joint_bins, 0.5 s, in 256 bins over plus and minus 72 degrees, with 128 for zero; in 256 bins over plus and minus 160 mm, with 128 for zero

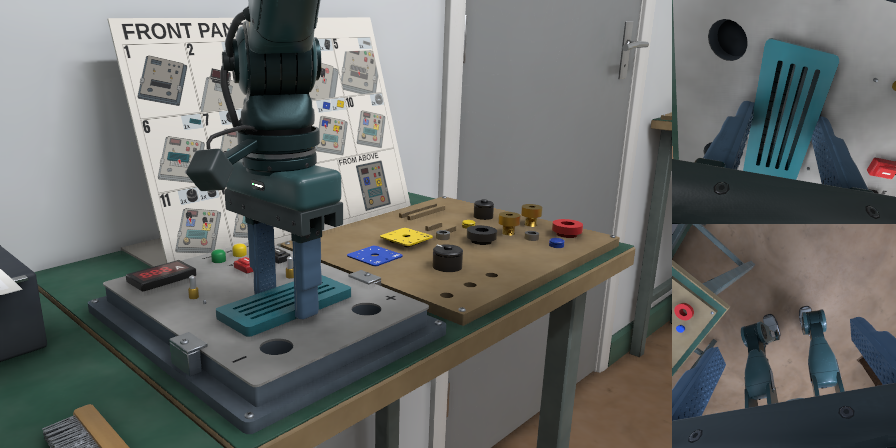R joints 113 26 -91 99 -68 95 -105, 412 -63 270, 0 0 -100, 0 -100 0, 110. L joints 40 118 -78 114 98 -51 -61, 203 551 33, 0 0 -100, 83 56 0, 51. Torso joints 367. Base. Camera -338 581 269, 94 -14 -30, -15 -99 -1

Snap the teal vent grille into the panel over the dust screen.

128 127 128 127 128 128 128 255 127 125 126 126 126 131 129 95 128 128 128 128
